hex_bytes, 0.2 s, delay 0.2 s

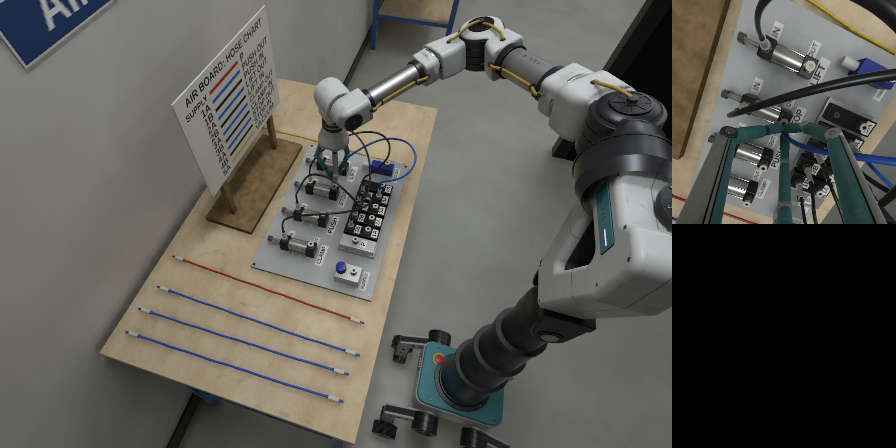R -11 889 776, 0 100 0, 91 0 -41, 2, tips 0 -7 200, 4 2 199, -8 6 200. Base. Camera 1841, 0 83 56, 100 1 0

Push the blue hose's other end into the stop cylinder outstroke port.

800800800800800800FFF800800800800800800800800800800800800
